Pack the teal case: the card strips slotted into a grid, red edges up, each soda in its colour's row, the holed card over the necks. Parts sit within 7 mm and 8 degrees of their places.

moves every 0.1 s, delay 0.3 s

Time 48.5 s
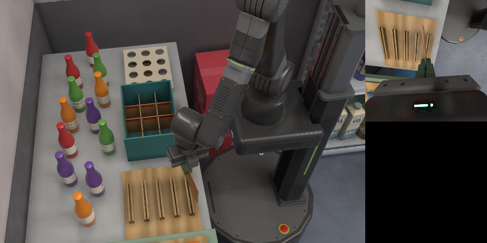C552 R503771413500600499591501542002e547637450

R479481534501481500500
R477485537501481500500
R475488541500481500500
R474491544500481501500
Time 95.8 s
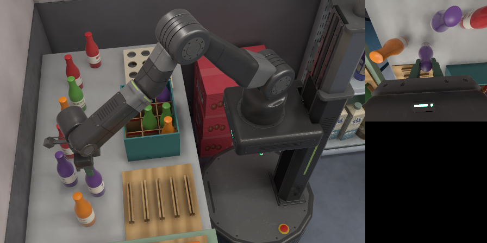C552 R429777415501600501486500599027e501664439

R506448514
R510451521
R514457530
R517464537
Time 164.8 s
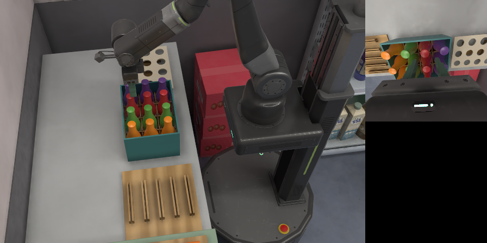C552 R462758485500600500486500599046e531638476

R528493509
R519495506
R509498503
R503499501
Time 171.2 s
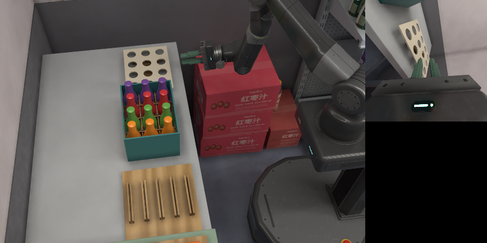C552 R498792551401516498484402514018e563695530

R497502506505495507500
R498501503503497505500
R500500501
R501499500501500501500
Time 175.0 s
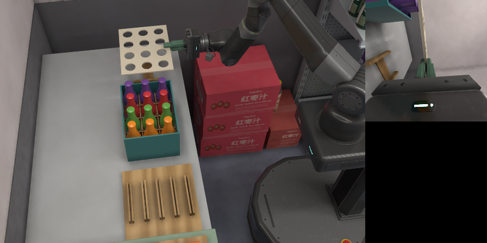C552 R483763534401501486499400500004e561677512

R506499447
R506499447
R506499447
R506499448
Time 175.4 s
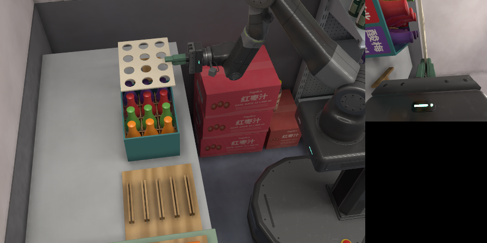C552 R485762511401501486499400500004e555673496

R506499453
R505500461
R503504475
R502507486
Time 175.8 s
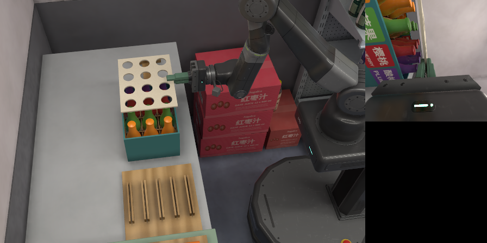C552 R487762489401501486499400500004e551671478

R501506495
hold
hold
hold
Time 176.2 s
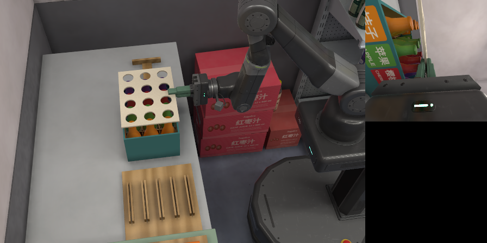C552 R488764479401501486499400500004e548673471

hold
hold
hold
R500498499
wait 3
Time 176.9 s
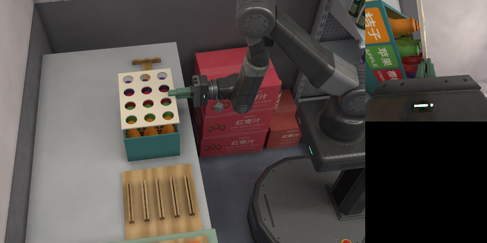C552 R488764479401500486499400500004e549673471

R501506500
R501512501500500501500
R501514501
R502513500
R502512499501500498500
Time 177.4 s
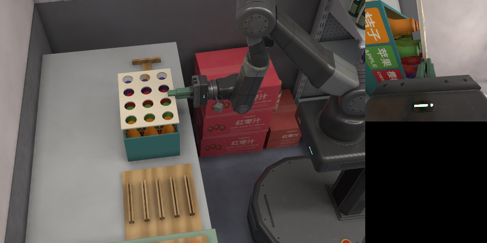C552 R488766479401500486500400500004e547676472

R501512499501500495500
R501510500501500494500
R501507500501500495500
hold
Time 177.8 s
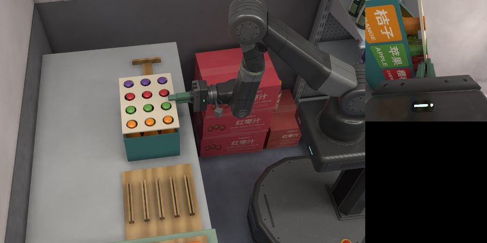C552 R488772479401502486498400499004e544680472

hold
hold
R501499500500500500510
R501499500500500500509
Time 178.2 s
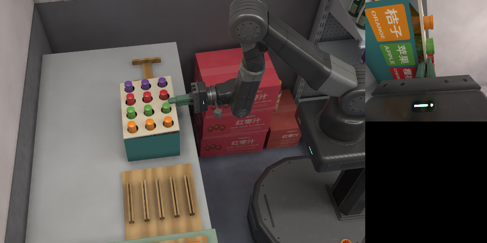C552 R488774479401508486492400498004e544679472

hold
hold
R505499500
R512499501
R517499502
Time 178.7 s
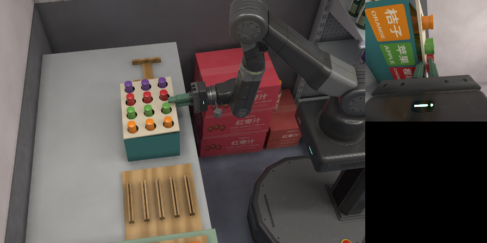C552 R488774480401508486492400498013e544679472

R519499502
R522497502500500501533
R526493503
R526491504
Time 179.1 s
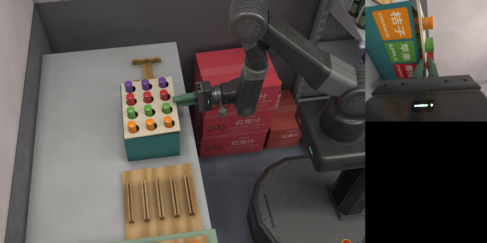C552 R494774480401508486492400498013e545679474

R522492503
R515495501
R507498501500500500500
hold
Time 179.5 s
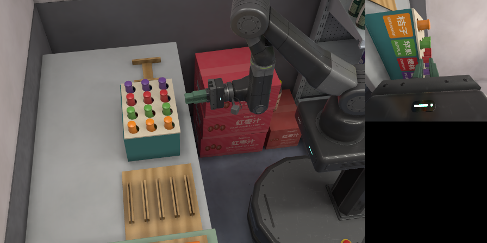C552 R504771482401507486493400499036e546677477

hold
R501499499
hold
hold
hold
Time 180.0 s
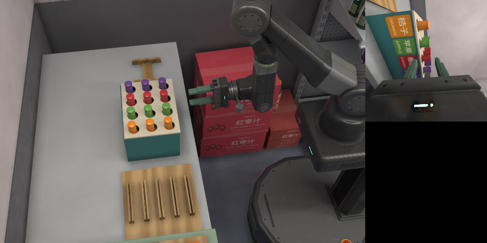C552 R506771482401508486493400499046e546677477

hold
hold
hold
hold
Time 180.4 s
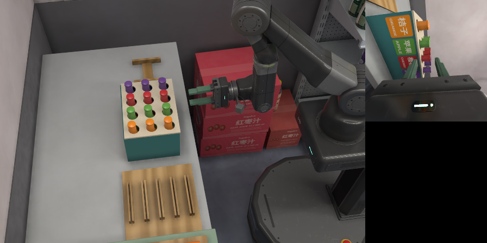C552 R506771482401508486493400499046e546677477

hold
hold
hold
hold
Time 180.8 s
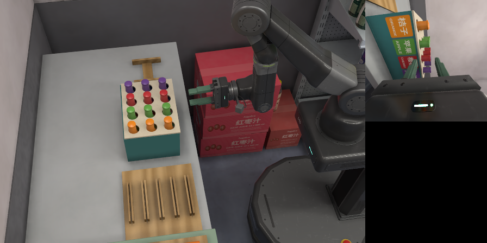C552 R506771482401508486493400499046e546677477

done
